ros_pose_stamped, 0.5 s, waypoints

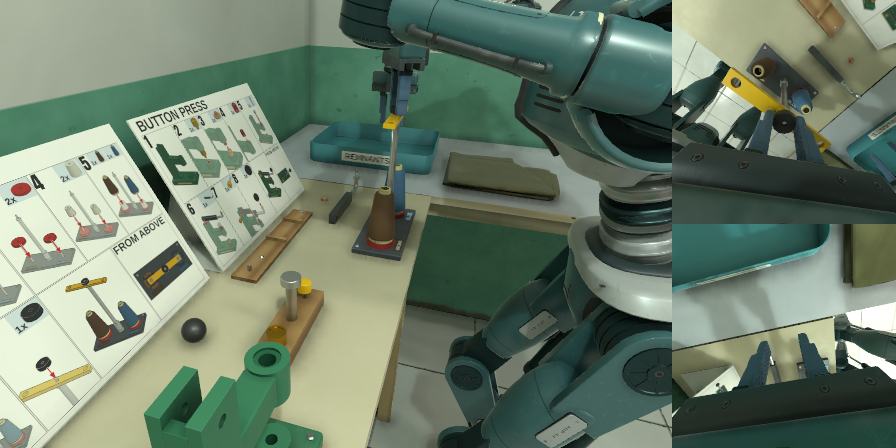R 420 -400 180, 0 0 -100, -100 -1 0, 39. L 365 -118 272, 0 0 -100, 46 -89 0, 28. Base. Camera 236 730 445, 25 -86 -45, -96 -29 3
right_pose: {position: {x: 0.4196, y: -0.3995, z: 0.1799}, orientation: {x: 0.711, y: -0.703, z: 0.001, w: 0.002}}
right_gripper: {position: 0.0386}
left_pose: {position: {x: 0.3649, y: -0.1182, z: 0.2722}, orientation: {x: 0.972, y: 0.236, z: -0.001, w: 0.001}}
left_gripper: {position: 0.0281}
base: {forward: 0.0000, left: 0.0000, turn_left: 0.000}

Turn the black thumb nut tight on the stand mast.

right_pose: {position: {x: 0.4198, y: -0.3993, z: 0.1799}, orientation: {x: 0.711, y: -0.703, z: 0.001, w: 0.002}}
left_pose: {position: {x: 0.3648, y: -0.1183, z: 0.2722}, orientation: {x: 0.979, y: 0.202, z: -0.001, w: 0.001}}
left_gripper: {position: 0.0001}
